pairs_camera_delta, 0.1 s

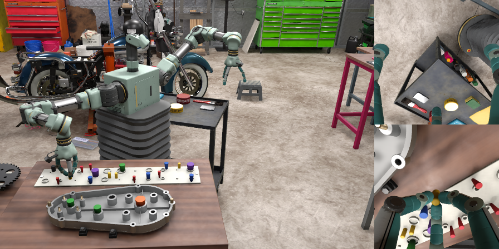R -515 213 1464, -1 90 43, -49 -38 78, 9, tips 0 -14 146, 10 6 146, -10 6 146. L 266 -271 2026, -2 91 42, -56 34 -75, 142, tips 0 82 147, 71 -41 147, -71 -41 147. Base. Camera 1909, 1 -91 -42

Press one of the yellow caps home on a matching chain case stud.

R: position x=+7 y=+13 z=-63 rotation rx=+0.0 ry=+5.0 rz=+2.4 grip=-9 thumb thumb_x=+0 thumb_y=+6 thumb_z=-3 index index_x=-8 index_y=-4 index_z=-4 middle middle_x=+8 middle_y=-4 middle_z=-4 | L: position x=+0 y=+0 z=-1 rotation rx=+0.1 ry=+0.0 rz=+0.0 | base forward=+0 left=+0 turn_left=+0.0
